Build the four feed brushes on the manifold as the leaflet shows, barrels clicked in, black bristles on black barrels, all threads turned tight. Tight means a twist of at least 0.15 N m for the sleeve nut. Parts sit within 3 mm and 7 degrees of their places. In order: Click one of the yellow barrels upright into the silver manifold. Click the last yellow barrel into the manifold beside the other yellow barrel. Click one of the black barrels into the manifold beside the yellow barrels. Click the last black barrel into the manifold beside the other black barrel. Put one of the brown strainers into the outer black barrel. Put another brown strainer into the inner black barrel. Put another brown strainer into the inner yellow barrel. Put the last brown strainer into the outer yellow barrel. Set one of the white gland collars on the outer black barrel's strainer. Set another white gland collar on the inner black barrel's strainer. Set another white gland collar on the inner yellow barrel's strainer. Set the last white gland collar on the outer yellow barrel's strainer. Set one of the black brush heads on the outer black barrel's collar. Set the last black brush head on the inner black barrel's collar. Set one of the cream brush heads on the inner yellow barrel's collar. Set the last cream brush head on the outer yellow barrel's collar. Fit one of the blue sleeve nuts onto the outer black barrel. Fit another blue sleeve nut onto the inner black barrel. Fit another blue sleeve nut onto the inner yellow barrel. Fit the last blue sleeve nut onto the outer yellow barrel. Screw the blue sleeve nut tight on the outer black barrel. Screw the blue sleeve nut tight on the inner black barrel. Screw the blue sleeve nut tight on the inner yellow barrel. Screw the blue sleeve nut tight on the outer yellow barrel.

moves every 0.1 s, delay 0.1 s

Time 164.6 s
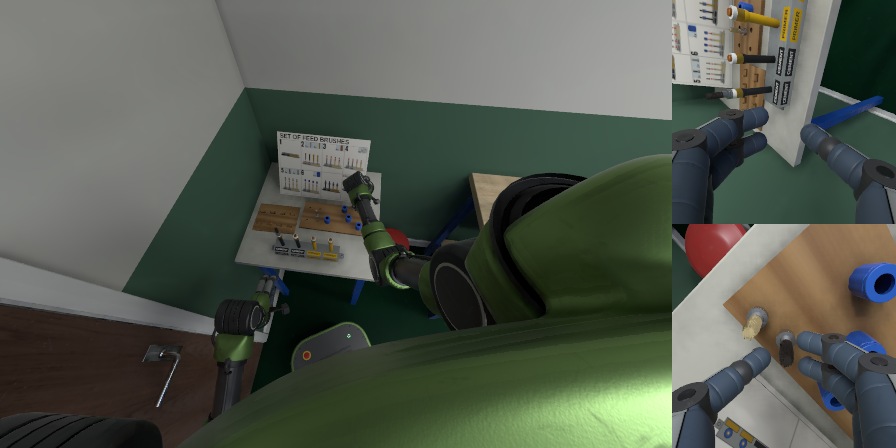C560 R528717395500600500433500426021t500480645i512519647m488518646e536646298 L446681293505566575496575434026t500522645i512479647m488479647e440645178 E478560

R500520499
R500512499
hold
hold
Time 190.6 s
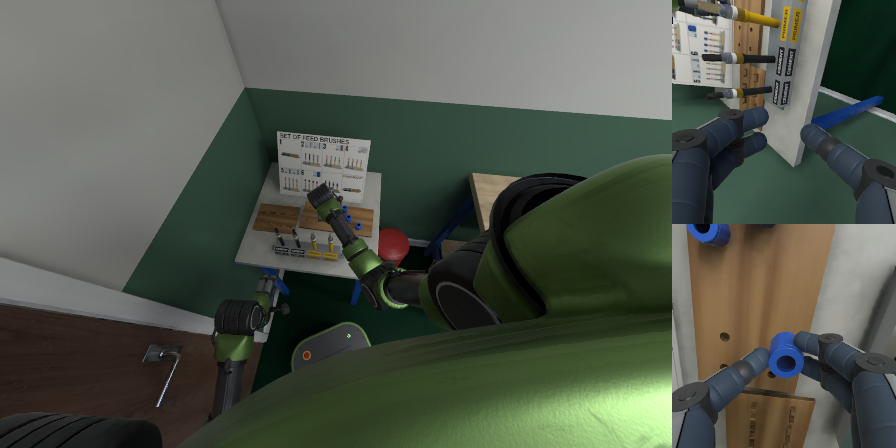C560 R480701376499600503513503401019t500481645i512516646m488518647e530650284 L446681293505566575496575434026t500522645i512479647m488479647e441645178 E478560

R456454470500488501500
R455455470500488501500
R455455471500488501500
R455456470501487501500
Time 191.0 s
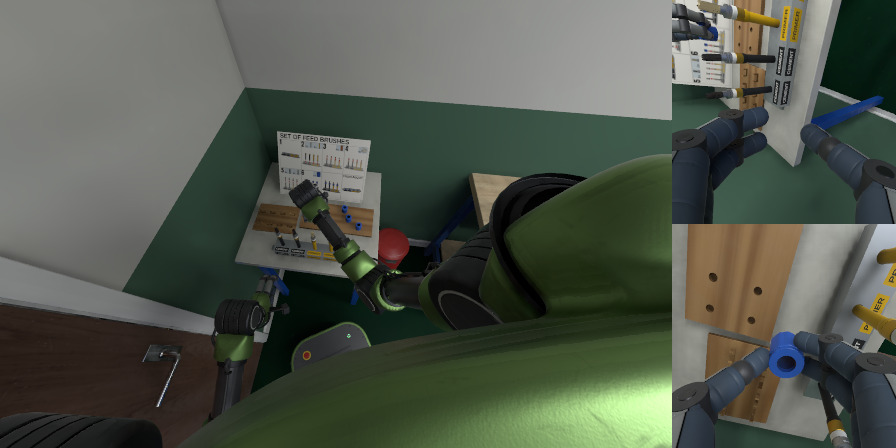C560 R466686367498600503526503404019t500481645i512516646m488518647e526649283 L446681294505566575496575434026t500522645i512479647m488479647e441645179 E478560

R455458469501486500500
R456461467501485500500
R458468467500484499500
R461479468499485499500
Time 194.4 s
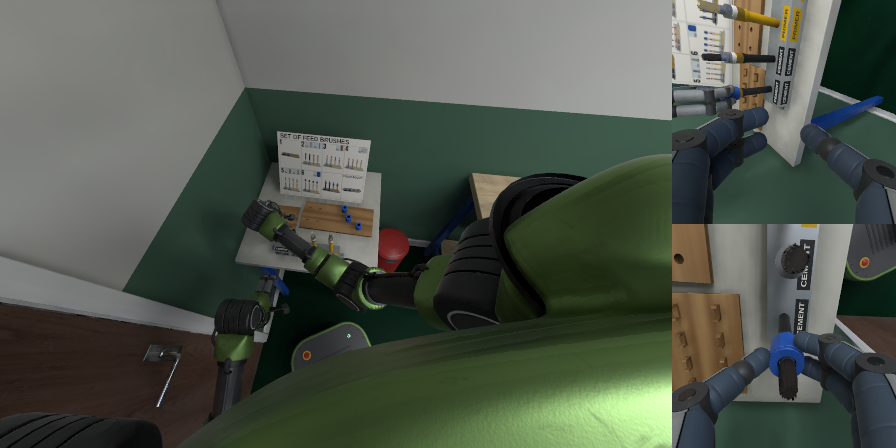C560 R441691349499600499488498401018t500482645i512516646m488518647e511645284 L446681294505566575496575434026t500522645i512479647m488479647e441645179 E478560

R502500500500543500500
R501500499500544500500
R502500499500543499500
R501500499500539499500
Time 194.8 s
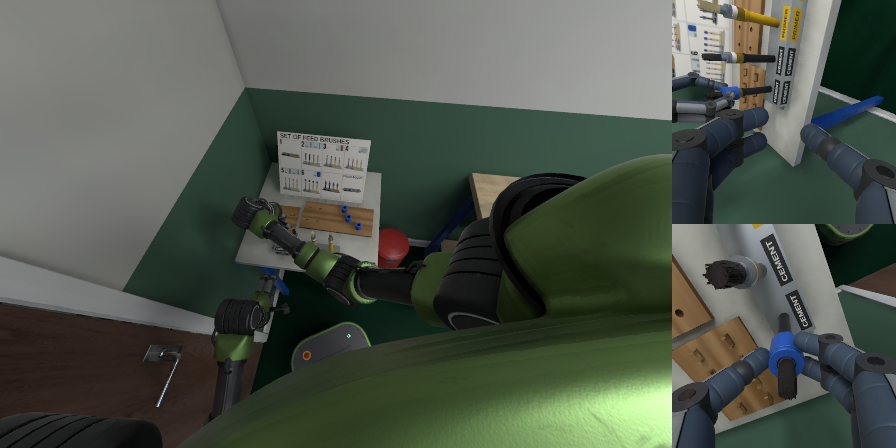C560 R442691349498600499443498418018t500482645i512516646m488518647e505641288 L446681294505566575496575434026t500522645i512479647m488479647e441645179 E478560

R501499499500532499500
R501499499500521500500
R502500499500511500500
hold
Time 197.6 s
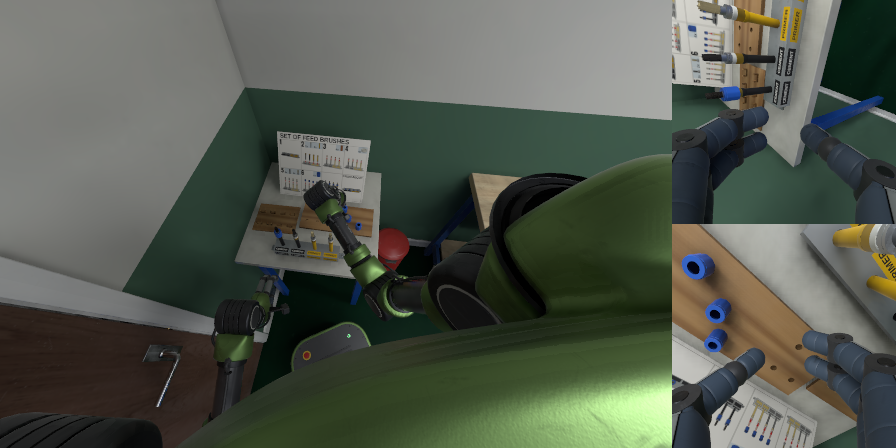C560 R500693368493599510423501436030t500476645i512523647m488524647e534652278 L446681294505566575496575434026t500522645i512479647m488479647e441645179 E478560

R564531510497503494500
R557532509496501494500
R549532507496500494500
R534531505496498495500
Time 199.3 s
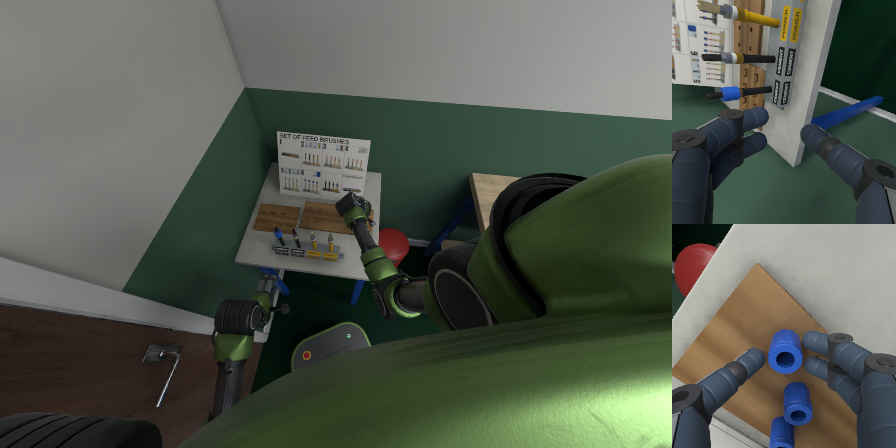C560 R524719372502600501424503435030t500476645i512523647m488524647e538652279 L446681294505566575496575434026t500522645i512479647m488479647e441645178 E478560

hold
hold
Rt500504500i500495500m500494499
hold
Ri500495500m500494500
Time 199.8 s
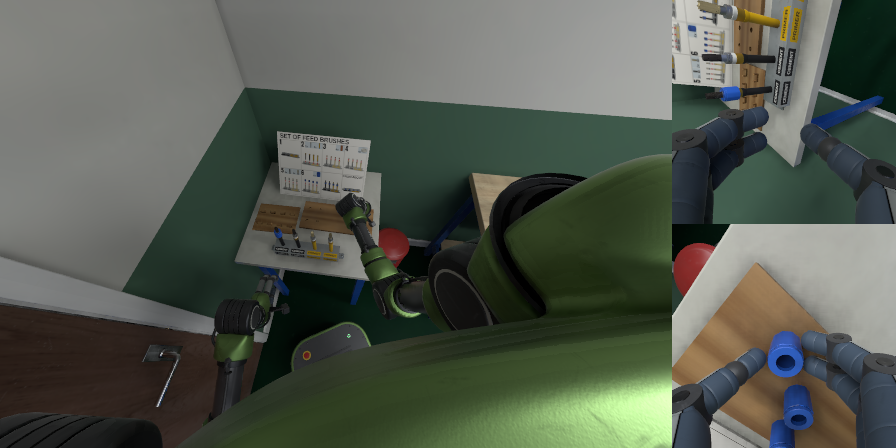C560 R524719372502600502424503435024t500479645i512520647m488520647e538652279 L446681294505566575496575434026t500522645i512479647m488479647e441645179 E478560

Rt500504501i500495500m500495500
Rt500499500i500495500m500499500
Rt500499500i500498500
Rt500505499i500497499m500496499
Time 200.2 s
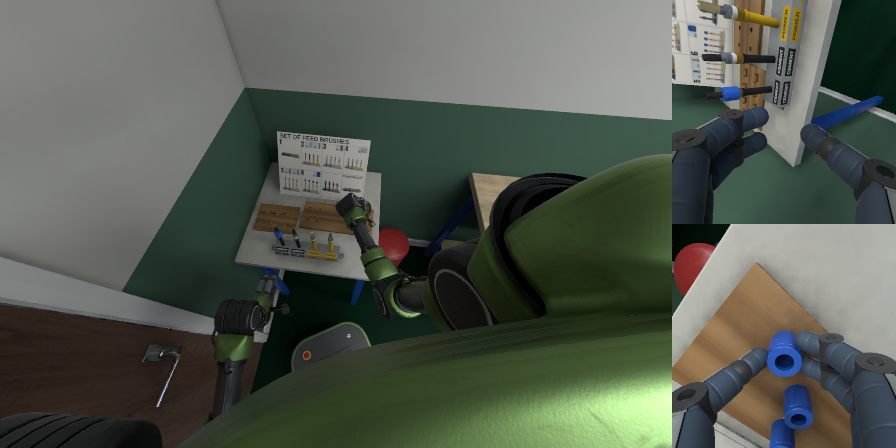C560 R524719372502600502424503435022t500478646i512517647m488518647e538652279 L446681294505566575496575434026t500522645i512479647m488479647e441645179 E478560

Rt500510497i500496498m500493498
Rt500508498i500497499m500495499
Ri500495498m500494498
R500494499t500507498i500494498m500493498
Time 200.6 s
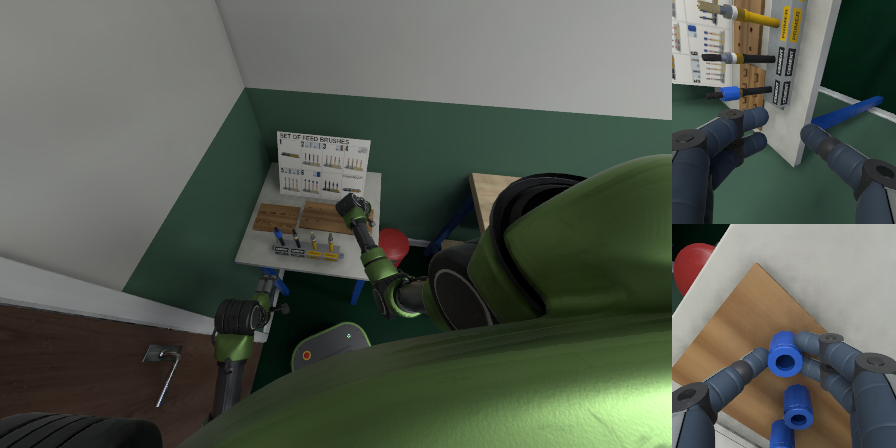C560 R524719372502600502424503435020t500481645i512517647m488518647e538652279 L446681294505566575496575434026t500522645i512479647m488479647e441645179 E478560

R500485499500499500500
R495472497500495500500
R484460493499489501500
R470453488499483501500t500508497
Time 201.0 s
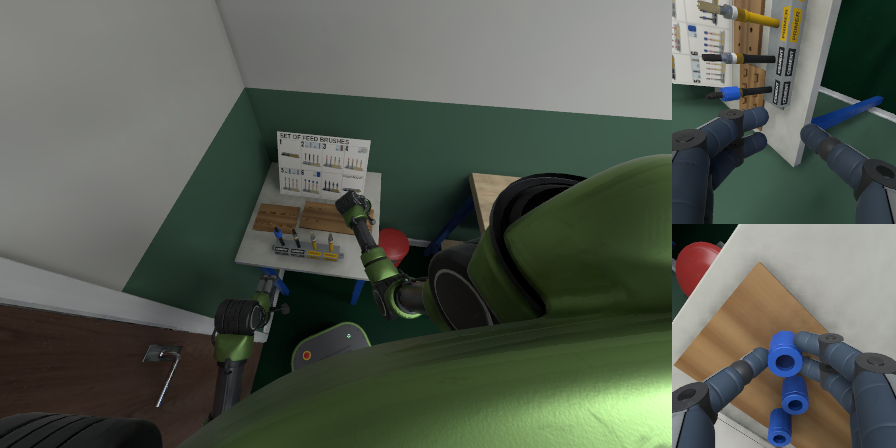C560 R521710371501600501429502430019t500481645i512517647m488517647e538652278 L446681294505566575496575434026t500522645i512479647m488479647e440645178 E478560

R457452483499479501500m500492497
R448453479499476501500t500509497i500493497
R443455478500476501500t500510497i500492497m500491497
R441456477500475501500
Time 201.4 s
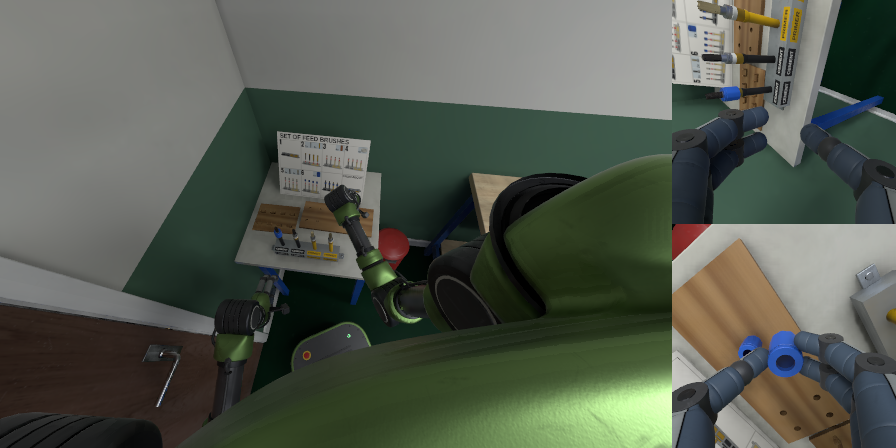C560 R507696366501600501446501416019t500481645i512516646m488517647e537653275 L446681294505566575496575434026t500522645i512479647m488479647e441645179 E478560

R441457477500475501500
R441458476500475501500
R440458476500475501500
R440460475500474500500
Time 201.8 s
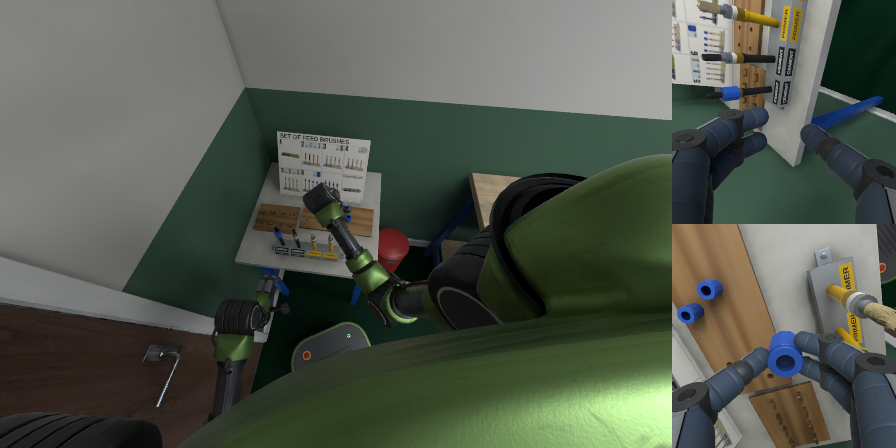C560 R487682359500600502472502404019t500481645i512516646m488517647e533652276 L446681294505566575496575434026t500522645i512479647m488479647e441645179 E478560

R439462475500474500500
R441469475500475499500
R445478475501476500500
R455490478501479500500
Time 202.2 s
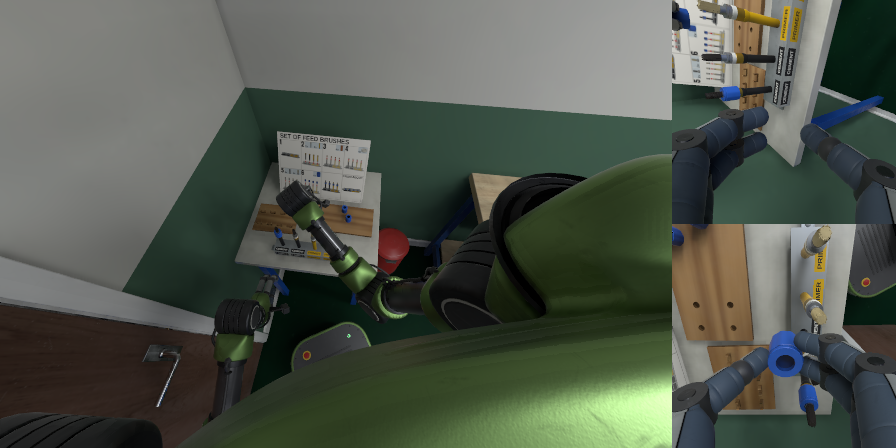C560 R468672351501600502501502400019t500481645i512516646m488517647e526651279 L446681294505566575496575434026t500522645i512479647m488479647e441645179 E478560

R467502483501482501500
R480507489500487501500
R491507494
hold
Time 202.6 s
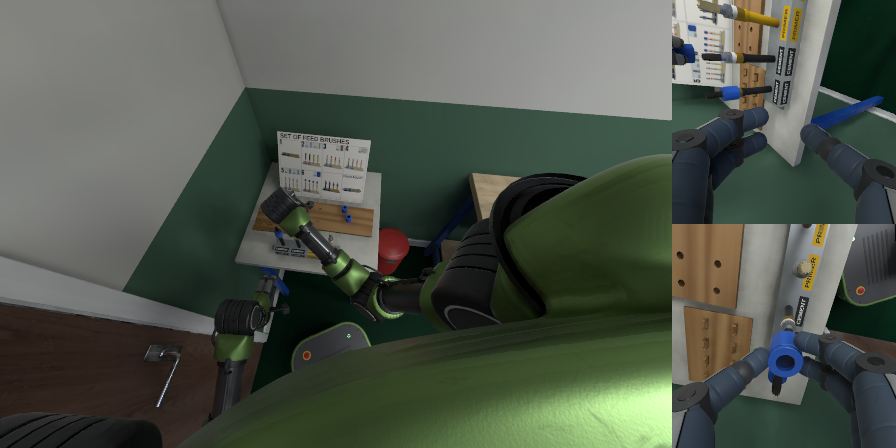C560 R459673347500600503517503402019t500481645i512516646m488517647e524650278 L446681294505566575496575434026t500522645i512479647m488479647e441645179 E478560

hold
hold
hold
R501507500498500501500
R501515500496500501500
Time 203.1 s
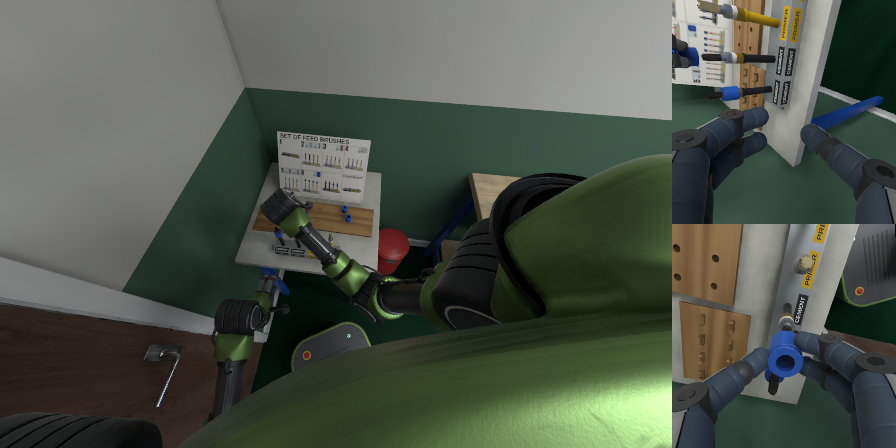C560 R458673347499600502518503402019t500481645i512516646m488517647e524650278 L446681294505566575496575434026t500522645i512479647m488479647e441645179 E478560

R501523500496500501500
R501527500
R501529499
R501530499
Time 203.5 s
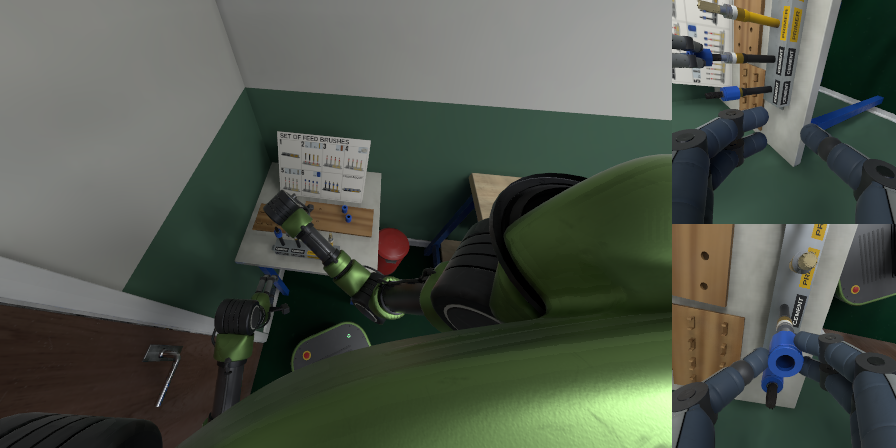C560 R458681347499600499518499402019t500481645i512516646m488517647e526651277 L446681294505566575496575434026t500522645i512479647m488479647e441645179 E478560

R501527499
R501524499
R501516499
hold
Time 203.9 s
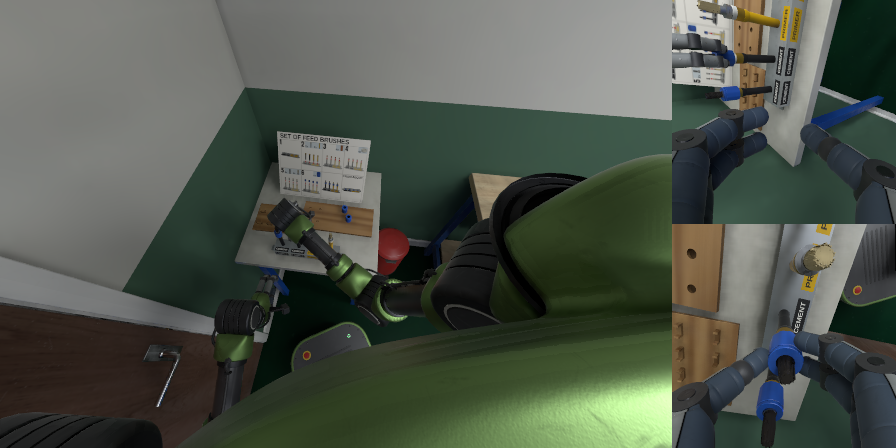C560 R458690347499600498518499402019t500481645i512516646m488517647e527651276 L446681294505566575496575434026t500522645i512479647m488479647e441645179 E478560

R501502499
hold
hold
R501500499500505500500
R501500499500512500500
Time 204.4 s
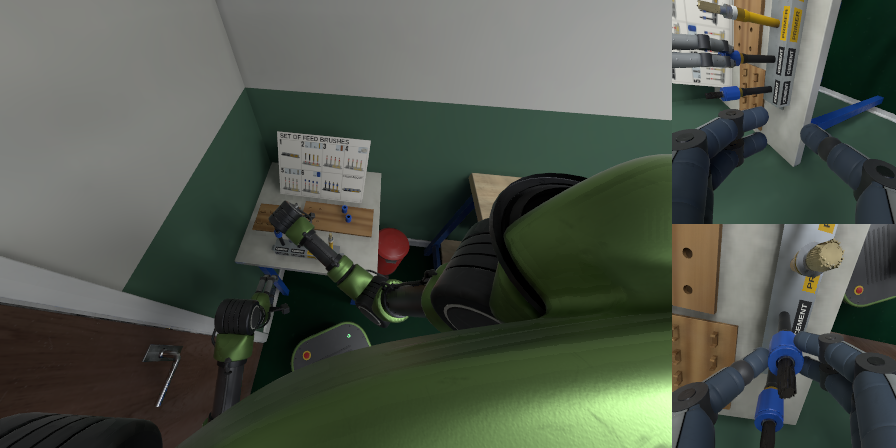C560 R458691347498600499518499402019t500481645i512516646m488517647e527651276 L446681294505566575496575434026t500522645i512479647m488479647e441645179 E478560

R501500499500524500500
R501500499500535500500
R501501498501542499500
R501500499501545499500
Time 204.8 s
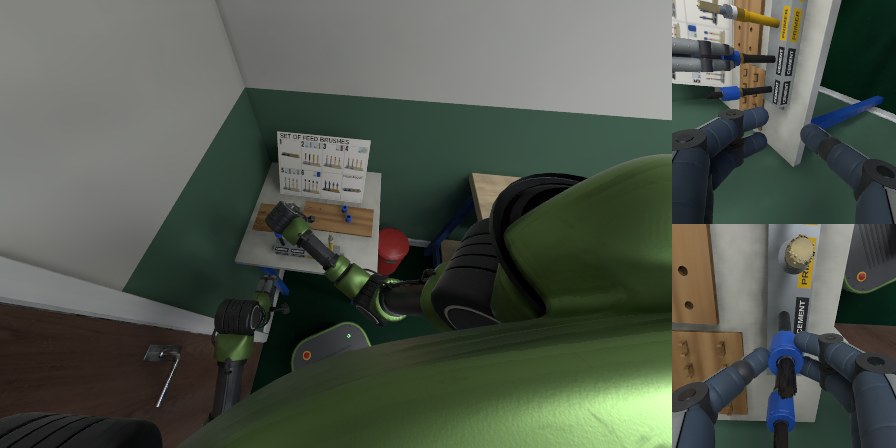C560 R458691347498600499490499400018t500481645i512516646m488517647e524650278 L446681294505566575496575434026t500522645i512479647m488479647e441645179 E478560

R502500499501546499500
R502500499501545499500
R502500499500541499500
R501500499500534500500
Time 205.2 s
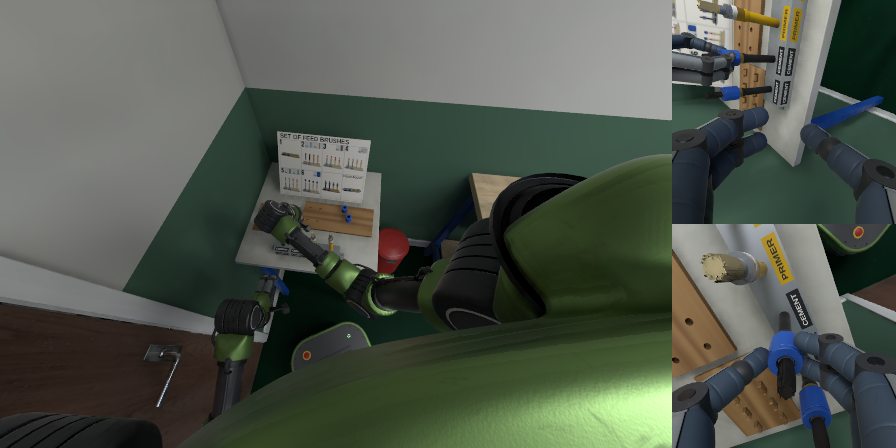C560 R459691347498600501443500418019t500481645i512516646m488517647e517648282 L446681294505566575496575434026t500522645i512479647m488479647e441645179 E478560

R501500499500523500500
hold
hold
hold
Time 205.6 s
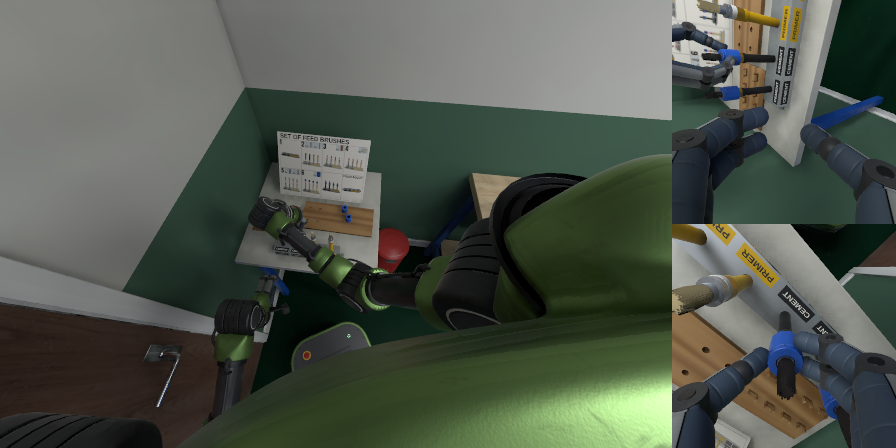C560 R459691347499600501424500435019t500481645i512516646m488517647e515646283 L446681294505566575496575434026t500522645i512479647m488479647e441645179 E478560

hold
Rt500507497i500495498m500493497
Rt500502499i500498499m500497499
Rt500499500i500501500m500501500
R501499499500500500500t500498500i500502500m500502500
R501490499t500497500i500503500m500503500
R501478499t500496500i500504500m500504500
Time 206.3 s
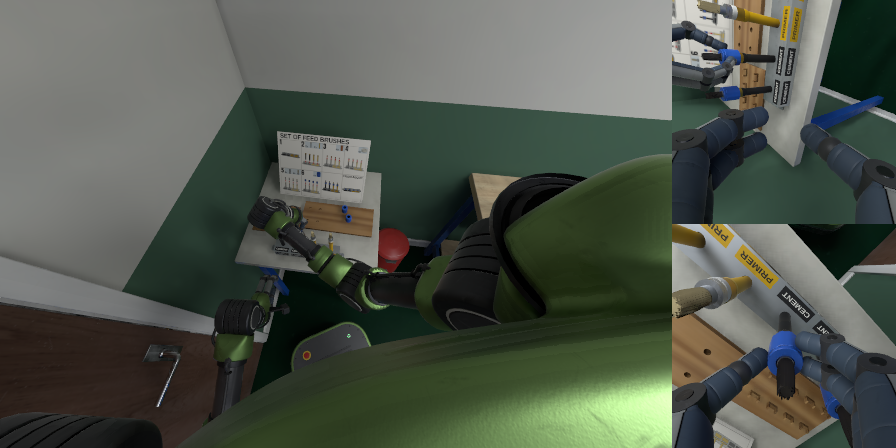C560 R459691346499600501424500435023t500479645i512518646m488519647e515646283 L446681294505566575496575434026t500522645i512479647m488479647e441645179 E478560

R503461500502496503500t500498500
R508452503504492505500i500503500m500503500
R524462514505492505500t500499500i500502500
R541481526505495503500i500502500
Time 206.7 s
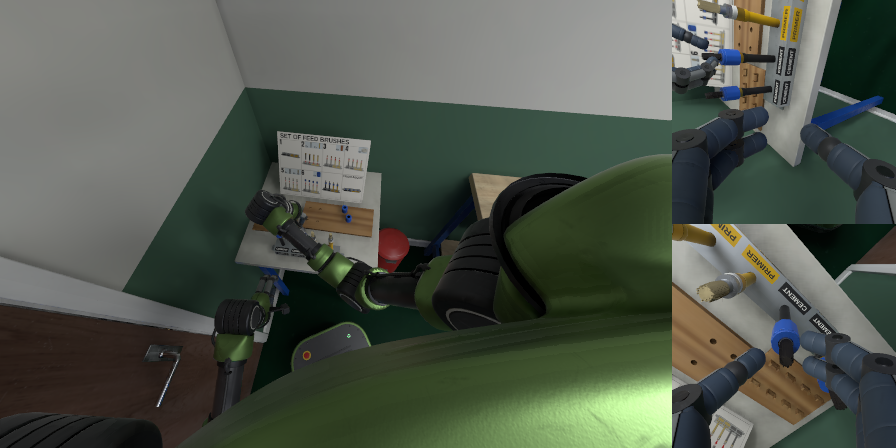C560 R460679347495600503427499431029t500476645i512522646m488523647e517647283 L447681294505566575496575434026t500522645i512479647m488479647e441645178 E478560

R552505535504498501500
R556521539
R557531539502500498500
R557534537
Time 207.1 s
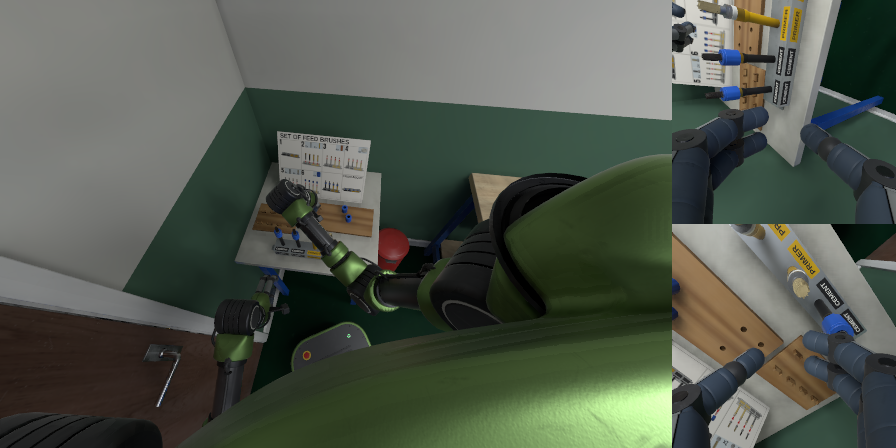C560 R476680359494600507429500429031t500475645i512523646m488524647e525649283 L446681294505566575496575434026t500522645i512479647m488479647e441645179 E478560

R557536535501500497500
R556536535500500497500
R556537535500499496500
R555538535499499496500
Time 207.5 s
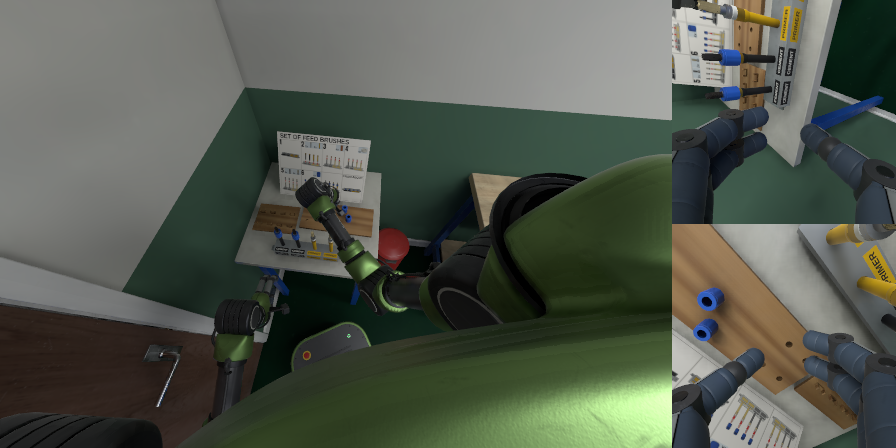C560 R494692371497600507429503429031t500475645i512523646m488524647e531650284 L446681294505566575496575434026t500522645i512479647m488479647e441645179 E478560

R549538532498498496500
R542536527497497496500
R530534518497497497500
R518529511498497498500
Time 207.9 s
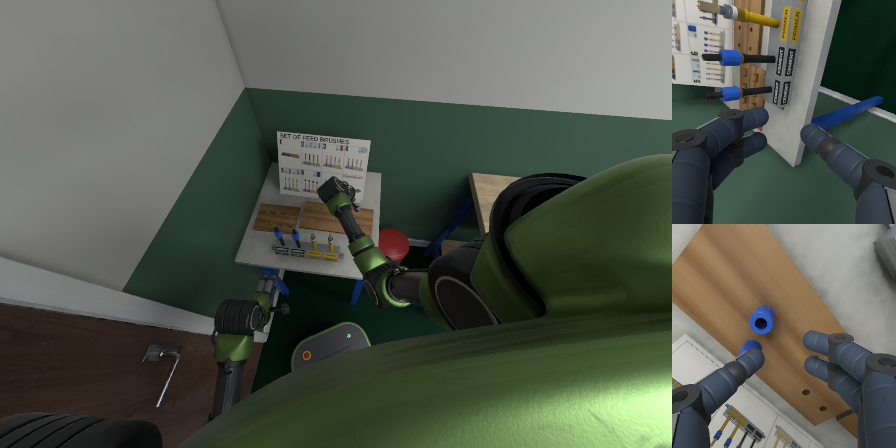C560 R510705381501600504431503427031t500475645i512523646m488524647e533649288 L446681293505566575496575434026t500522645i512479647m488479647e440645178 E478560

R509520504
R504510501
hold
R500501499500500500500
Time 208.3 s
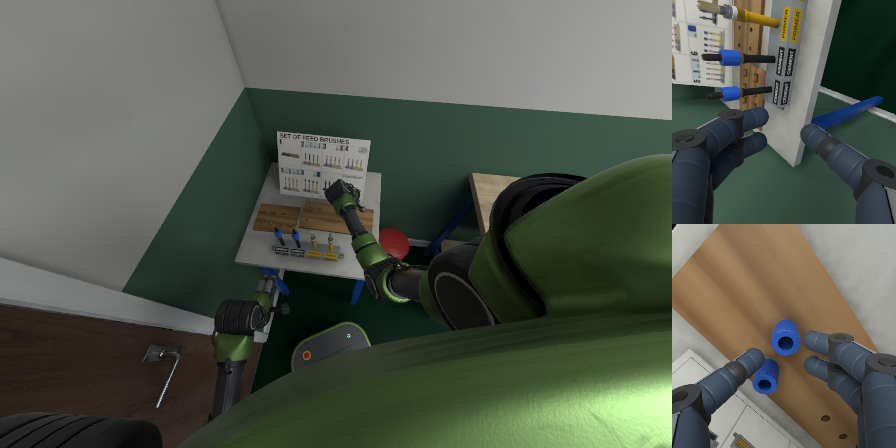C560 R513711383502600502433503426031t500475645i512523646m488524647e533649289 L446681293505566575496575434026t500522645i512479647m488479647e441645178 E478560

R500500499
hold
R500504499
R501512499
